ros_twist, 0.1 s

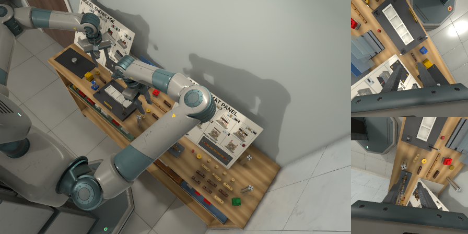R 494 -156 192, 1 -29 -96, 100 1 1, 52. L 610 200 154, -1 1 -100, -81 59 1, 52. Base. Camera 73 -467 1141, 42 15 -89, 50 -86 9

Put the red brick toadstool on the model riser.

right_twist: {linear: {x: -0.051, y: -0.257, z: -0.004}, angular: {x: 0.12, y: -0.02, z: 0.15}}
right_gripper: {position: 0.052}
left_twist: {linear: {x: 0.061, y: -0.259, z: 0.022}, angular: {x: -0.02, y: 0.02, z: 0.49}}
left_gripper: {position: 0.052}
cmd_vel: {linear: {x: 0.000, y: 0.000}, angular: {z: 0.00}}
